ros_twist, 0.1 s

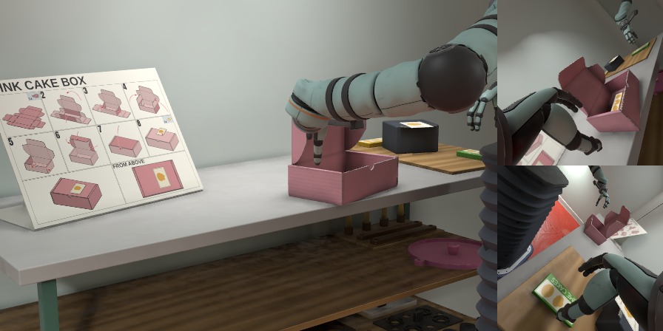R 359 -328 95, 0 0 -100, 26 97 0, 70, tips 12 -2 105, 18 80 106, 3 81 105. L 405 335 131, 29 -41 -87, -58 64 -50, 61, tips 13 -2 104, 18 -76 105, 4 -77 105. Base. Camera -455 1507 385, 65 -74 -20, -75 -66 -2

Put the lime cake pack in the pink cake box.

right_twist: {linear: {x: 0.055, y: -0.005, z: -0.170}, angular: {x: 0.00, y: 0.00, z: 0.00}}
right_gripper: {position: 0.070}
right_thumb: {thumb_x: 0.000, thumb_y: 0.000, thumb_z: 0.000}
right_index: {index_x: 0.000, index_y: 0.000, index_z: 0.000}
right_middle: {middle_x: 0.000, middle_y: 0.000, middle_z: 0.000}
left_twist: {linear: {x: -0.002, y: 0.004, z: 0.000}, angular: {x: 0.00, y: 0.00, z: 0.00}}
left_gripper: {position: 0.062}
left_thumb: {thumb_x: 0.000, thumb_y: 0.000, thumb_z: 0.000}
left_index: {index_x: 0.000, index_y: 0.000, index_z: 0.000}
left_middle: {middle_x: 0.000, middle_y: 0.000, middle_z: 0.000}
cmd_vel: {linear: {x: 0.000, y: 0.000}, angular: {z: 0.00}}
